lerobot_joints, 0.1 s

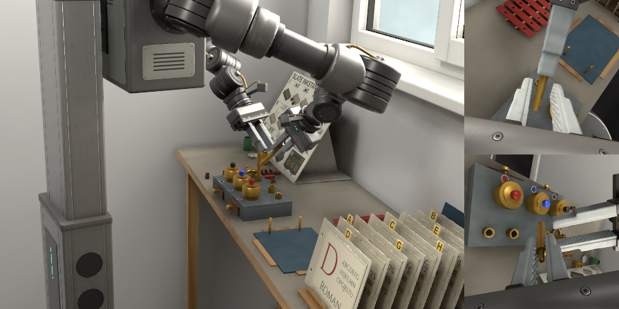R joints 65 27 -89 97 -50 8 -46, 427 -15 177, -24 65 -72, -25 67 69, 11. L joints 70 33 -113 120 -15 -32 -104, 414 23 177, 25 -66 -71, -94 -35 0, 24. Torso joints 895. Base. Camera -502 -1456 701, 46 84 -30, 88 -47 3
{"right_j1.pos": 64.8, "right_j2.pos": 27.2, "right_j3.pos": -89.3, "right_j4.pos": 97.5, "right_j5.pos": -50.2, "right_j6.pos": 7.8, "right_j7.pos": -46.5, "right_grip.pos": 10, "left_j1.pos": 70.3, "left_j2.pos": 32.7, "left_j3.pos": -113.0, "left_j4.pos": 120.4, "left_j5.pos": -15.2, "left_j6.pos": -31.8, "left_j7.pos": -104.0, "left_grip.pos": 22, "t1.pos": 894.5, "forward.pos": 0.0, "left.pos": 0.0, "turn_left.pos": 0.0}

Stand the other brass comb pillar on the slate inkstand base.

{"right_j1.pos": 67.9, "right_j2.pos": 22.7, "right_j3.pos": -91.4, "right_j4.pos": 98.1, "right_j5.pos": -54.5, "right_j6.pos": 1.1, "right_j7.pos": -41.3, "right_grip.pos": 6, "left_j1.pos": 75.7, "left_j2.pos": 35.0, "left_j3.pos": -115.1, "left_j4.pos": 121.9, "left_j5.pos": -20.3, "left_j6.pos": -29.4, "left_j7.pos": -99.0, "left_grip.pos": 22, "t1.pos": 896.0, "forward.pos": 0.0, "left.pos": 0.0, "turn_left.pos": 0.0}
